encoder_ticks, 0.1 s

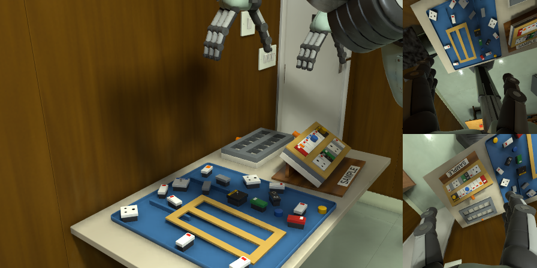R joints 127 22 -120 101 -69 30 75, 530 -120 371, 0 0 -100, 0 100 0, 126, tips 0 -75 145, 23 74 147, 0 74 147, -23 74 147. L joints -26 136 49 124 -74 40 -110, 419 248 455, 0 0 -100, 0 -100 0, 126, tips 0 76 145, 23 -74 147, 0 -74 147, -23 -74 147. Torso joints 891. Base. Camera -357 756 598, 83 -43 -35, -47 -88 -2
3492,2302,679,3196,1261,2393,2901,126,0,-75,145,23,74,147,0,74,147,-23,74,147,1754,3600,2610,3462,1208,2503,799,126,0,76,145,23,-74,147,0,-74,147,-23,-74,147,891,0,0,2048

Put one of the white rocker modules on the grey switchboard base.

3492,2302,680,3195,1260,2394,2901,126,0,-75,145,23,74,147,0,74,147,-23,74,147,1755,3600,2610,3462,1208,2504,798,126,0,76,145,23,-74,147,0,-74,147,-23,-74,147,891,0,0,2050
